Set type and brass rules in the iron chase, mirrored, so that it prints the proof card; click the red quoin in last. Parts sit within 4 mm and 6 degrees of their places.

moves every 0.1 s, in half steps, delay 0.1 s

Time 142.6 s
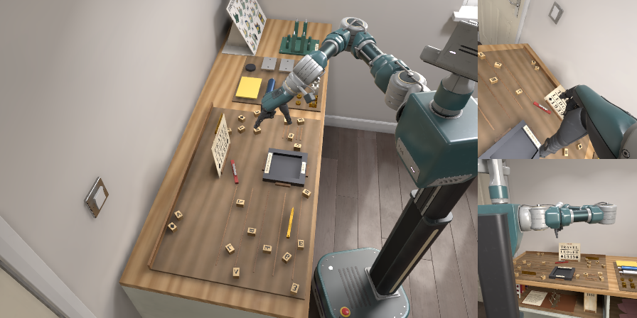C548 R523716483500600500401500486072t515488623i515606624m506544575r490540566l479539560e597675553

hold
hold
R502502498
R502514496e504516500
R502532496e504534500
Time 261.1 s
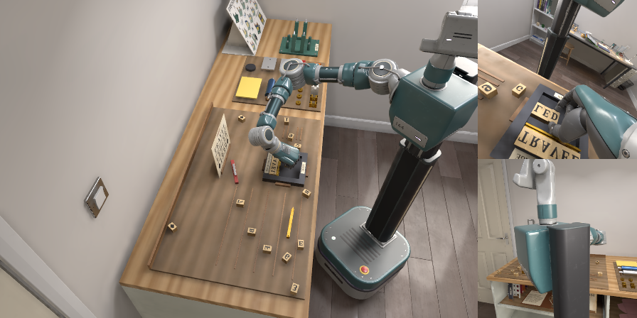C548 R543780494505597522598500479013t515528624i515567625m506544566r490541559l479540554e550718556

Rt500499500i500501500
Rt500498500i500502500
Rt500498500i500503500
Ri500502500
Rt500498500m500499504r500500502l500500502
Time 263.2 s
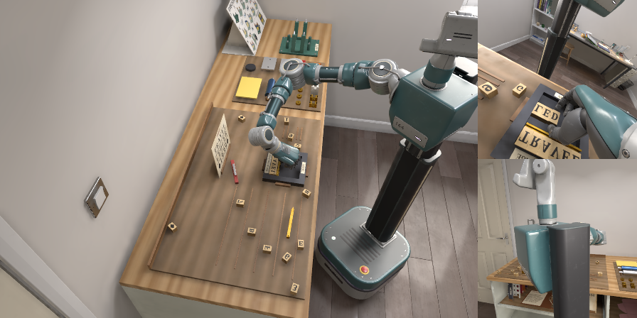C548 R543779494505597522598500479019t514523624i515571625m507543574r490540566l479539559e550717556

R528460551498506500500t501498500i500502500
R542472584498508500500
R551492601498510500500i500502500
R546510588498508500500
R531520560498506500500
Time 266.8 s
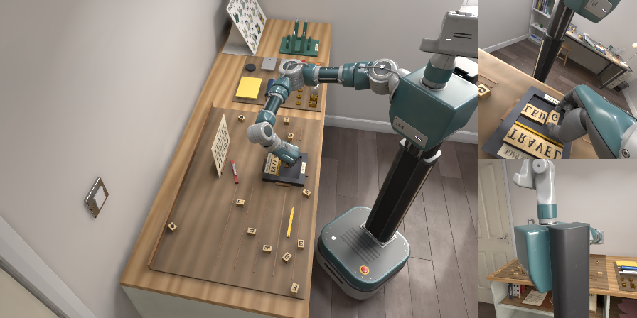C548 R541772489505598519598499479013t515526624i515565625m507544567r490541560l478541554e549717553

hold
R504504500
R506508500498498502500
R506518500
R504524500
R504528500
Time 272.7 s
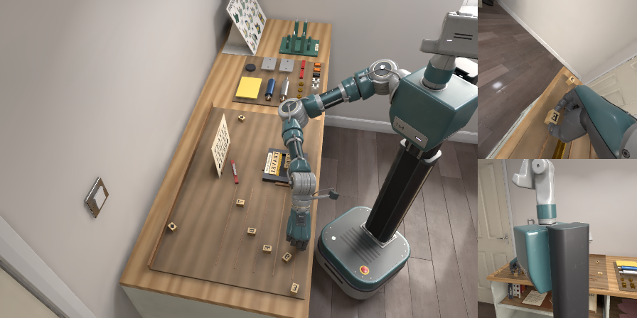C548 R545781404499600500489500401014t515526625i515567626m506543574r490540566l479539559e546732511

Rt500505499i500494498m500501498r500500498l500501499
Rm500500497r500500497l501500497
R502490498t501507498i501493498m500500497l501500497
R504476500m500500497r500500497l501500497
R504452506500504500500m500500497r500500497
R501436522500514500500t500506499m500500497l500501498e487472519
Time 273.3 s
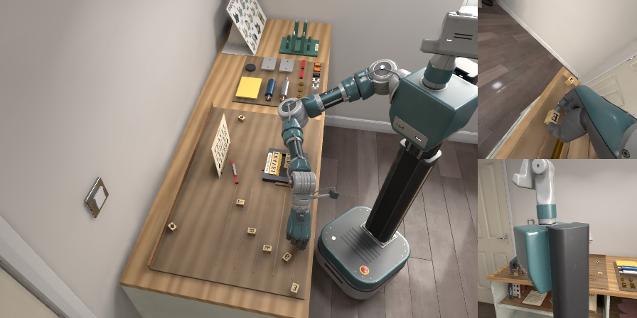C548 R545778405499600500488500401013t515527624i515566625m506544570r491540562l479539556e546730512

R499442554500532500500e488474547
R498460586500550500500m500501498r499501498
R497476604502562500500
R497482606502564500500
R499490604502564500500
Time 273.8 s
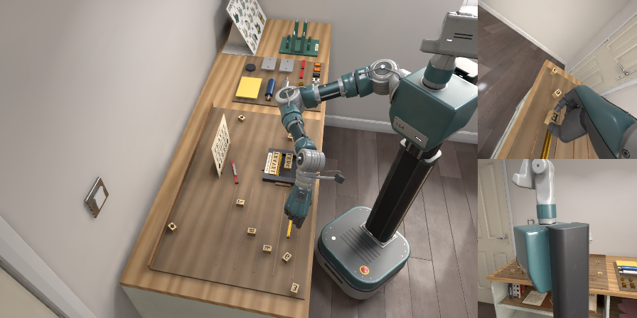C548 R544767426499600500447500415013t515527624i515566625m506544567r490541560l479540554e545727529

R497492604502564500500
R497496606502566500500
R497498606502566500500
R497500606502564500500e515490557
R497500606502564500500
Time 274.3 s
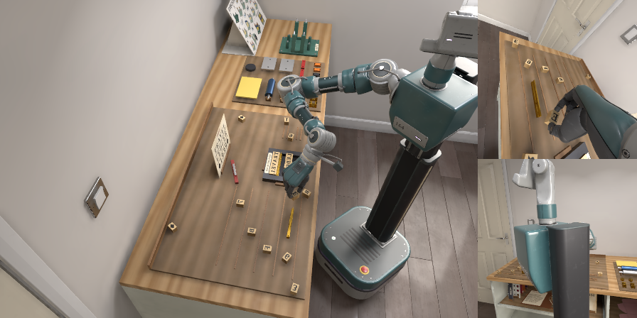C548 R543765450500600500412500452013t515527624i515566625m506544567r490541560l479540554e549726545

R497504608502566500500
R497508606502564500500
R497512600504560500500
R498516590504554498500
R499524564502540498500
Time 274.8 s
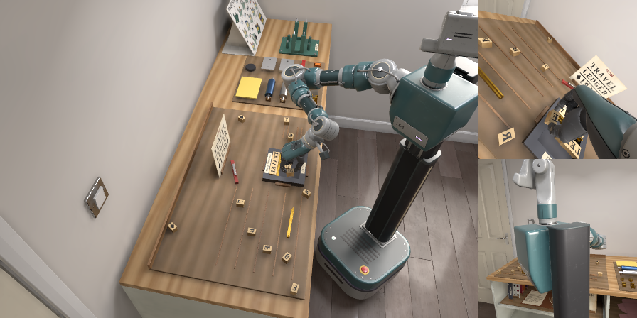C548 R541767477499600500400499506013t515527624i515566625m506544567r490541560l479540554e554724559

R500530538502524500500
R501522514502510500500
hold
hold
hold
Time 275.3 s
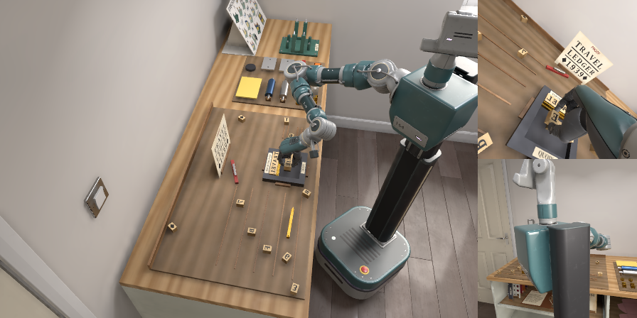C548 R541772484500600501402500521013t515527624i515566625m506544567r490541560l479540554e556725561

hold
R502506498498502500500
R500512498496502498500
R502520498
R502524500e504500508
R504528500e502500504
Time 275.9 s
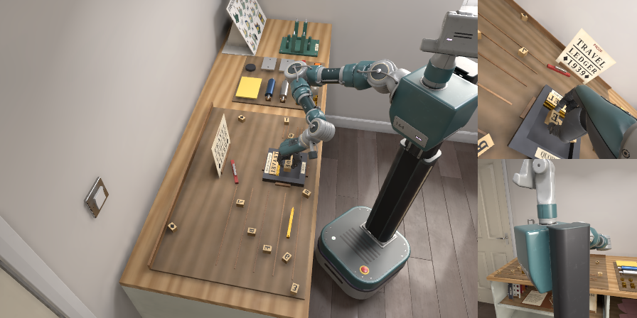C548 R541776484502600499402502522013t515527624i515566625m506544567r490541560l479540554e557726562

R502526500
R504518500
R504510502
R504504504
Rt501505499i500496499r500501499
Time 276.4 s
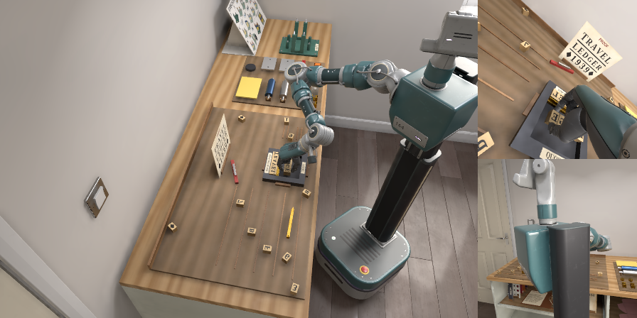C548 R541780484501600499402501522013t515527624i515566625m506544567r490541560l479540554e557726562

Rt500502500i500499500r500501500
Rt500499500i500501500r500499500
Rt500499500i500501500r500499500
Rt500498500i500502500
Rt500497500i500502500
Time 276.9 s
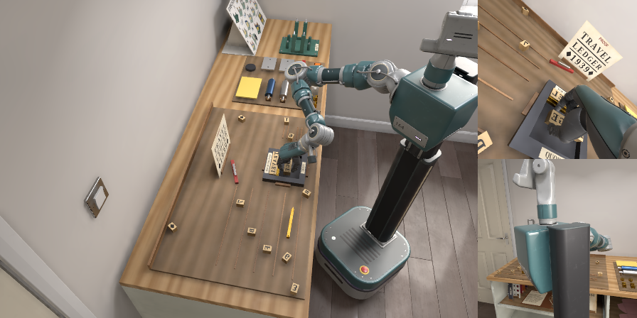C548 R541780485501600499402501522017t515524624i515568625m506544567r490540559l479540554e557726562

Ri500503500
Rm500500502r500500502l500500502
Rr500499503l500500503
Ri500501500m500500505r500500502
Rm500499505r500500502
Rr500500502l500500502
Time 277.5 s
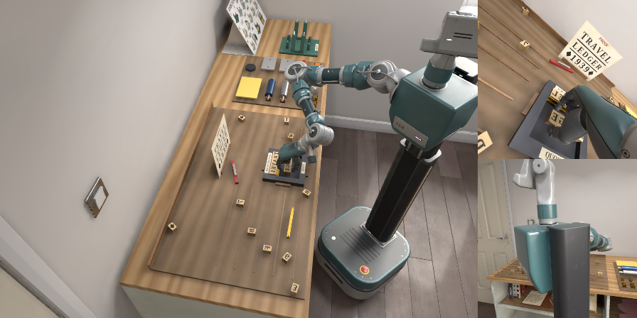C548 R541780485501600499402501522020t515523624i515571625m506544571r490540562l479540557e557726562

Rm500500502r500500502
Rm500500502r500500502
Rr500500502
R502496500l500499501
R502488500
R504478496500502500500
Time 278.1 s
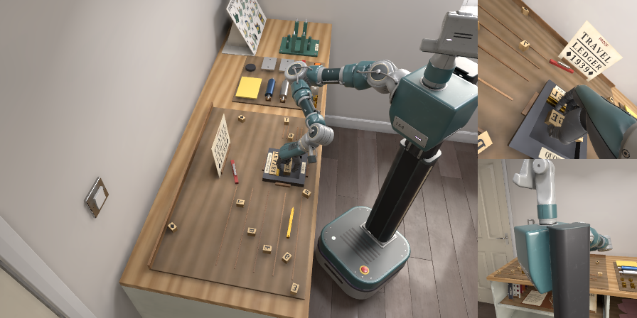C548 R541779485501600499402501522020t515523624i515571625m506543574r490540566l478539559e557726562

R513466481504508500500l501500500
R524462463506516498500t500498500i499502500e471518437
R530472455508518498500e452486418
R528488457510518496500i500501500e440442413
R526494463510518496500e442418413
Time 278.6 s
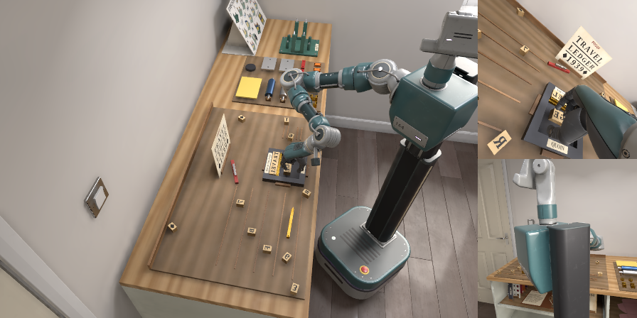C548 R546773477503600504406501533022t515521624i515573625m506543574r490540566l479539559e548723546

R524496465510520496500e454424414
R526496465510518498500e466438414
R532500451512524497500e475452393
R543506432514532493500e484458365
R545512428514532493500e496470368
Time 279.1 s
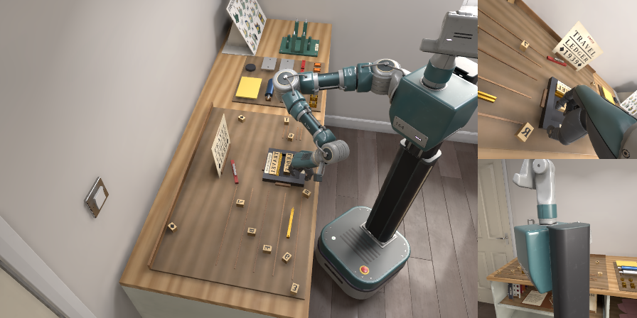C548 R553773466508599513415500552022t515521624i515573626m506543574r490540566l479539559e539708519

R537518446510524494500e505482404
R521518473506514494500e504492452
R508508492502506496500e503496480
hold
hold
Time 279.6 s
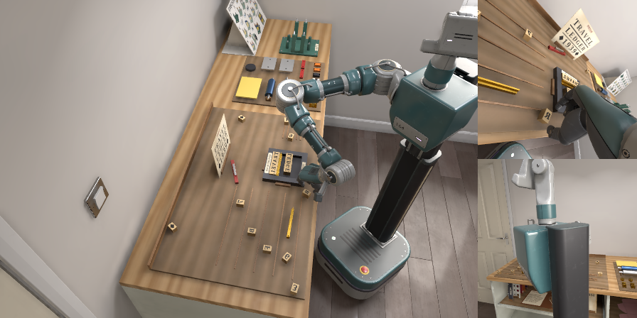C548 R558776458513598517422500562022t515521624i515573626m506543574r490540566l479539559e540705505

R504500498
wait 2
R502500500
R498510498500500502500e500492494
R494520494e501484486
R494524494e501484486
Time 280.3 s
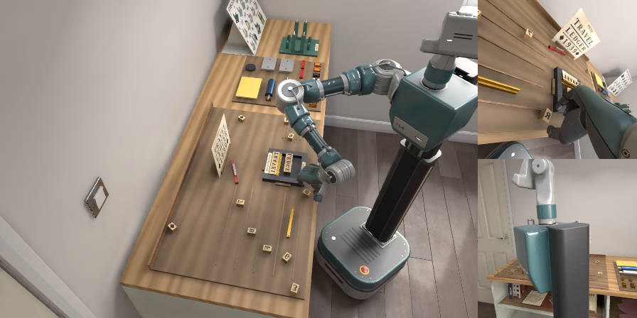C548 R558777458513598517422500562022t515521624i515573626m506543574r490540566l479539559e540704504

R500524498t501503500i500497500e500490490
R502514500t501506500i500495500
Rt500505500i500495500
Rt500505500i500495500
Rt500504500i500495500
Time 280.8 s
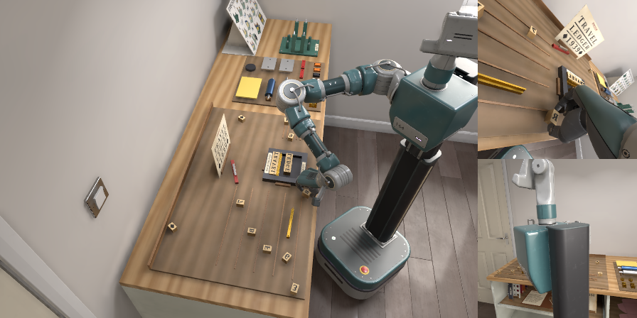C548 R557781457513598517422500562014t515527625i515568626m506543574r490540566l479539559e540703502

Rt500503499i500496499m500500499
Rt500505498i500494498m500500497r500501498l500500498
R504490500r500500497e500490498
R502478500t500507499i500494499m500500497r500500497l500500497e498476502
R498452504500498500500i501494499m500500497r500500497e495458512
R491434514500492500500m500500497r500500497l500500498
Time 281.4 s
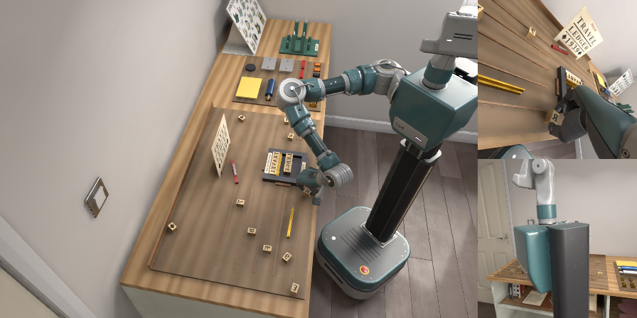C548 R557778457513598517421500562013t515527624i515566625m506544571r490540563l479539557e540698502

R468442543500474500500m500500497r500501498l500501498
R445466571500456500500
R436486585500448500500
R442498577500450500500m500501499r499501499l500501499e508476621
R459512554500464500500e510486591
